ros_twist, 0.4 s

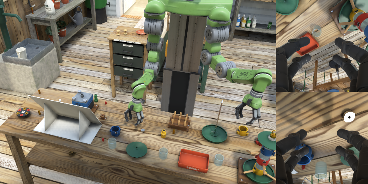R 428 -229 76, 18 -8 -98, 35 94 -1, 53, tips 19 -35 147, 18 35 146, -18 35 146, -18 -35 147. L 488 421 311, 17 -12 -98, 58 81 0, 44, tips 18 30 146, 18 -30 147, -18 -29 146, -18 30 147. Base. Camera 1712 160 1270, -78 -22 -58, -28 96 1

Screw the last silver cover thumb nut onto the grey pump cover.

right_twist: {linear: {x: 0.037, y: 0.138, z: -0.087}, angular: {x: -0.01, y: -0.01, z: 0.31}}
right_gripper: {position: 0.054}
right_thumb: {thumb_x: 0.000, thumb_y: 0.000, thumb_z: 0.000}
right_index: {index_x: 0.000, index_y: 0.000, index_z: 0.000}
right_middle: {middle_x: 0.000, middle_y: 0.000, middle_z: 0.000}
right_ring: {ring_x: 0.000, ring_y: 0.000, ring_z: 0.000}
left_twist: {linear: {x: 0.000, y: 0.001, z: -0.001}, angular: {x: 0.00, y: 0.00, z: 0.00}}
left_gripper: {position: 0.044}
left_thumb: {thumb_x: 0.000, thumb_y: 0.000, thumb_z: 0.000}
left_index: {index_x: 0.000, index_y: 0.000, index_z: 0.000}
left_middle: {middle_x: 0.000, middle_y: 0.000, middle_z: 0.000}
left_ring: {ring_x: 0.000, ring_y: 0.000, ring_z: 0.000}
cmd_vel: {linear: {x: 0.000, y: 0.000}, angular: {z: 0.000}}
